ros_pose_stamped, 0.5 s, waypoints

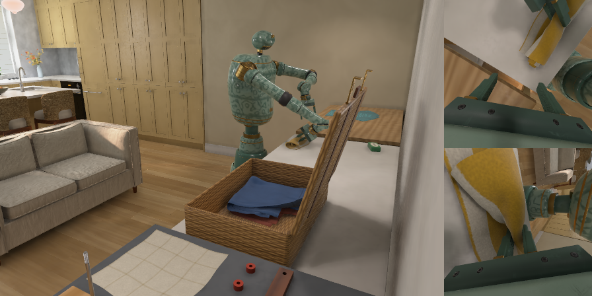R 378 -92 810, -78 13 -61, -62 1 79, 17. L 394 92 933, 23 -8 -97, -94 -27 -20, 82. Base. Camera 940 -2135 1405, -47 83 -30, 87 49 -1
right_pose: {position: {x: 0.3779, y: -0.0925, z: 0.8104}, orientation: {x: 0.612, y: -0.657, z: -0.350, w: 0.267}}
right_gripper: {position: 0.0174}
left_pose: {position: {x: 0.3943, y: 0.0917, z: 0.9334}, orientation: {x: -0.788, y: 0.603, z: -0.117, w: 0.036}}
left_gripper: {position: 0.0825}
base: {forward: 0.0000, left: 0.0000, turn_left: 0.000}

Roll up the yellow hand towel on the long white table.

right_pose: {position: {x: 0.3777, y: -0.0925, z: 0.8105}, orientation: {x: 0.612, y: -0.657, z: -0.351, w: 0.267}}
right_gripper: {position: 0.0157}
left_pose: {position: {x: 0.3778, y: 0.0308, z: 0.9019}, orientation: {x: -0.724, y: 0.667, z: -0.174, w: -0.020}}
left_gripper: {position: 0.0855}
base: {forward: 0.0000, left: 0.0003, turn_left: 0.000}
